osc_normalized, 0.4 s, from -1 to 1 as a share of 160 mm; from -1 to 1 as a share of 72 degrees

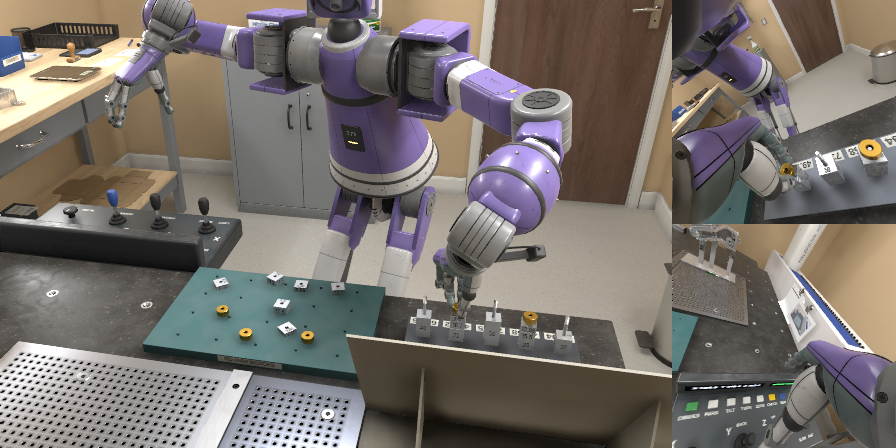R 351 -332 272, 0 0 -100, 95 -30 0, 96, tips 15 -12 123, 21 106 124, 4 106 125, -13 107 122. L 424 403 91, 0 0 -100, 82 57 0, 12, tips 15 -33 123, 23 -60 126, 5 -59 125, -10 -43 55. Camera 1225 640 695, -76 -44 -48, -50 87 -1

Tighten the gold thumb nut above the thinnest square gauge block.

[0.000, -0.001, 0.000, 0.000, 0.000, 0.000, -1.00, 0.000, 0.000, 0.000, 0.000, 0.000, 0.000, 0.000, 0.000, 0.000, 0.000, 0.000, 0.000, 0.005, 0.000, 0.000, -0.003, -0.001, -0.224, 1.00, 0.000, 0.000, 0.000, 0.000, 0.000, 0.000, 0.000, 0.000, 0.000, 0.000, 0.000, 0.000]
